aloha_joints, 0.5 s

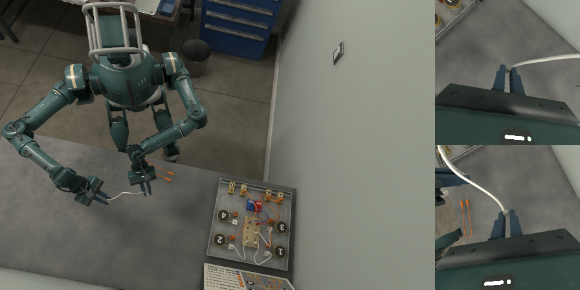R joints 98 49 -89 88 103 -63 -14, 581 -184 1035, 35 45 -82, 79 -61 0, 11. L joints 101 10 -98 85 65 -77 82, 581 -17 1005, 60 2 -80, 3 -100 0, 11. Torso joints 365. Base. Camera 908 64 2203, -36 22 -91, 27 95 12
[1.755, 0.167, -1.707, 1.476, 1.129, -1.351, 1.423, 0.10, 1.703, 0.860, -1.555, 1.539, 1.800, -1.098, -0.252, 0.10, 0.365, 0.000, 0.000, 0.000]

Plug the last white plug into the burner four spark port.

[1.754, 0.167, -1.707, 1.475, 1.129, -1.350, 1.422, 0.00, 1.703, 0.859, -1.556, 1.538, 1.800, -1.098, -0.252, 0.00, 0.365, 0.041, 0.085, -0.010]
